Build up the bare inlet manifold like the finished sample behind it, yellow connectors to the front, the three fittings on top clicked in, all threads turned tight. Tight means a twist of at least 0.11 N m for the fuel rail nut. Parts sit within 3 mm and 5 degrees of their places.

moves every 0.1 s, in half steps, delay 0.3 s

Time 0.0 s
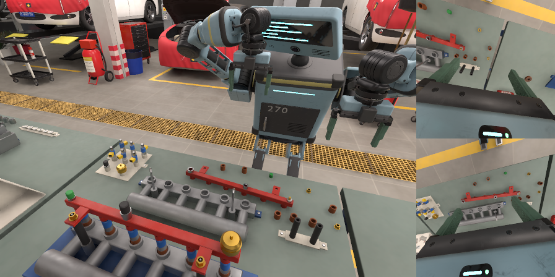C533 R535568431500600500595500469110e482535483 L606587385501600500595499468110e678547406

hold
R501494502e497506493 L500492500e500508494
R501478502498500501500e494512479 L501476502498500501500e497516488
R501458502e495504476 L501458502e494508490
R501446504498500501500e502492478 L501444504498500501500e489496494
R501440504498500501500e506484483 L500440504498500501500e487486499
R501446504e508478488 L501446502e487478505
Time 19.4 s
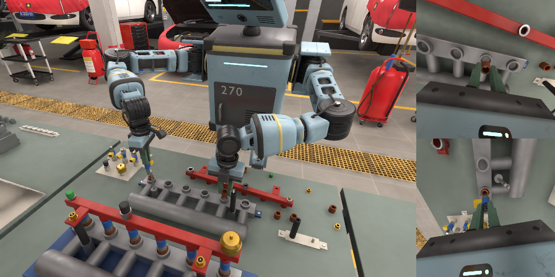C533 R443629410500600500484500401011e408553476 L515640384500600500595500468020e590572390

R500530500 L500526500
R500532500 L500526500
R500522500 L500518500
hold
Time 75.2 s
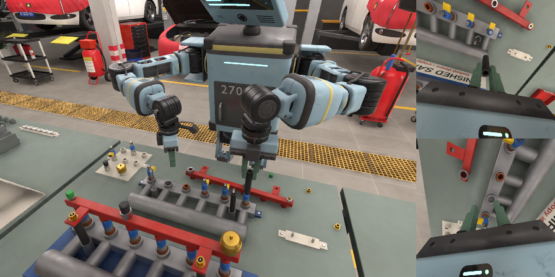C533 R464627410501600500522500402036e413563468 L526601363500600501598500479017e597552389

R439520535500492500500 L437500514
R467520520 L468504506500498500500
hold
R498500501501500502500 L499500498
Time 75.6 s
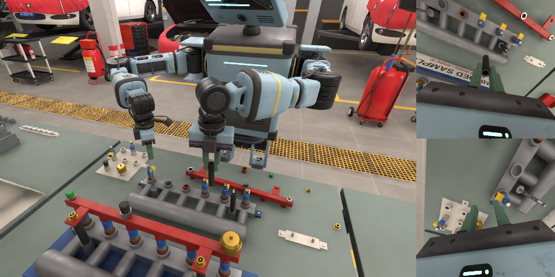C533 R441630424500600499535499406036e403563490 L501599369500600500599500485017e573550395

R502500499
hold
hold
hold
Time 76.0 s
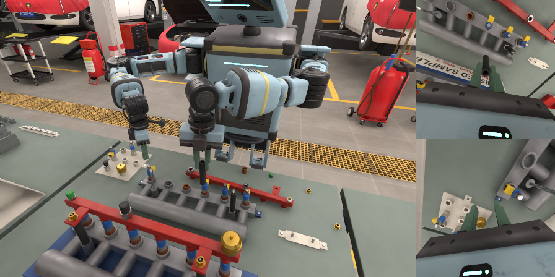C533 R437633426500600500537500407036e402563494 L497600370500600500599500486017e568551396

hold
R500500500 B500499500
B499495500
B498489500
B497484500
B496479500
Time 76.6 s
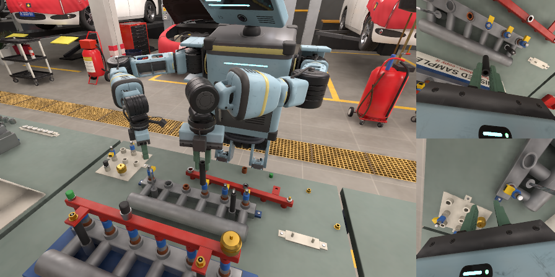C533 R437633426500600500537500407036e402563494 L497600370500600500599500486017e568551397

B495474500
B495470500
B495468500
B494466500
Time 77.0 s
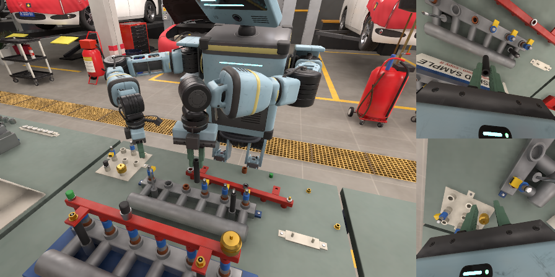C533 R431633429500600500537500407036e396563497 L491600373500600500599500485017e563551400

B493464500
B493463500
B494464500
B494466500
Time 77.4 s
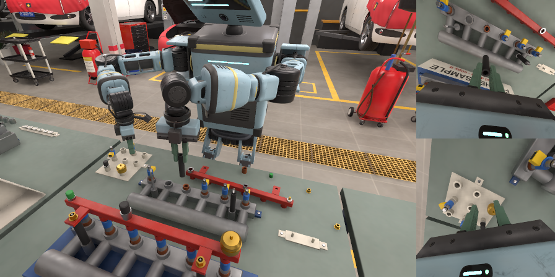C533 R419633436500600500537500407036e384563504 L479600379500600500599500485017e550551406

B494468500
B495470501
B496474501
B496478500
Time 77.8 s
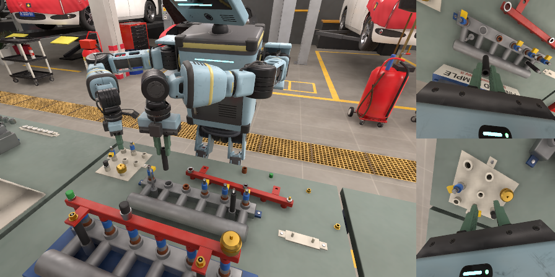C533 R405633444500600500537500407036e370563511 L464600387500600500599500485017e536551414

B497483500
B498488500
B499494500
hold
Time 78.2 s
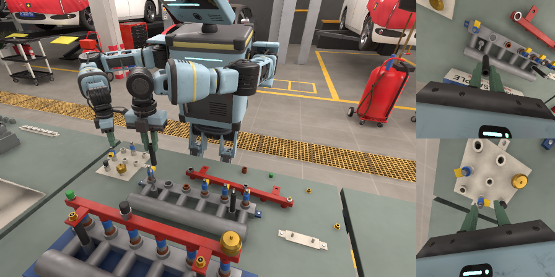C533 R394633449500600500537500407036e360563517 L454600393500600500599500486017e526551419

hold
R500504500500490500500 L500502500500492500500
R497510503500482500500 L496504501500484500500
R493524505500478500500 L493508503500478500500
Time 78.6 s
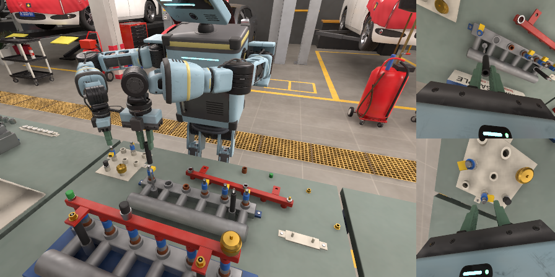C533 R391633451500600500537500407036e357563518 L451600394500600500599500486017e523551421

R493534505500478500500 L493512503500478500500
R496536501500486500500 L496516501501486502500
R500530500 L499514498
R502518499 L501508497
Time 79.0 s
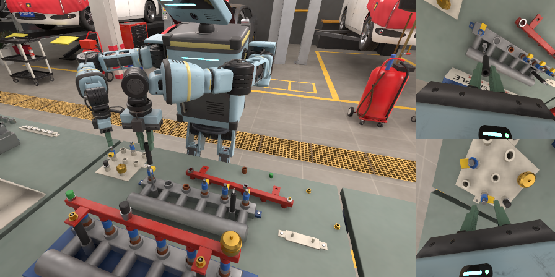C533 R391635451500600500547500412036e357564518 L451601394500600500600500496017e523551421

L500504500
hold
hold
hold
